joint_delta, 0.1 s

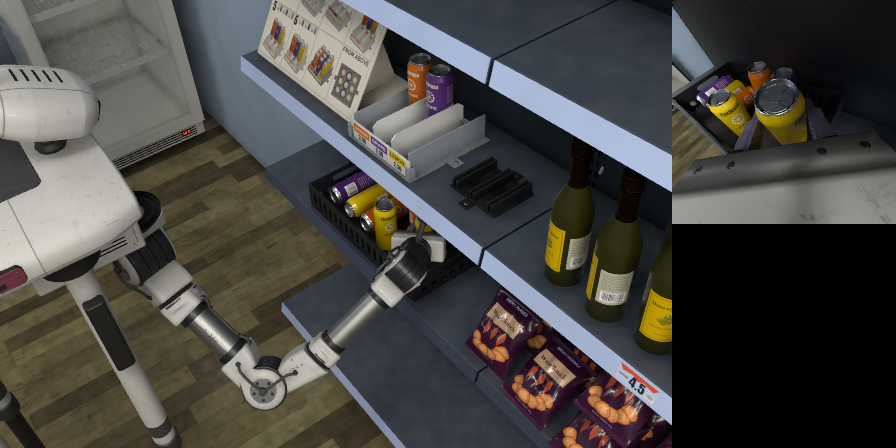R joints 75 46 -52 98 -91 70 -44, 808 -192 148, 72 59 -36, 65 -76 5, 52. Torso joints 497. Base. Camera 91 -1113 1259, 35 65 -68, 83 -55 -11

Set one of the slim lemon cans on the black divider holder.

R590424493649424476592490 B500500500
